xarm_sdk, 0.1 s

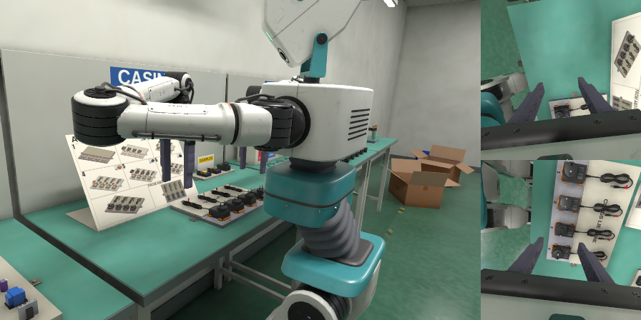R 311 -117 948, 0 0 -100, 100 0 0, 75. L 340 220 970, 0 0 -100, 100 0 0, 75. Base. Camera -264 782 1227, 56 -80 -23, -81 -58 5
right.set_servo_cartesian([311.4, -117.3, 948.5, -180.0, 0.1, 90.2])
right.set_gripper_position(497)
left.set_servo_cartesian([339.9, 220.4, 970.1, 179.8, 0.2, 90.3])
left.set_gripper_position(495)
base.move(0.0, 0.0, 0.0)

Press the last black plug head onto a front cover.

finish()
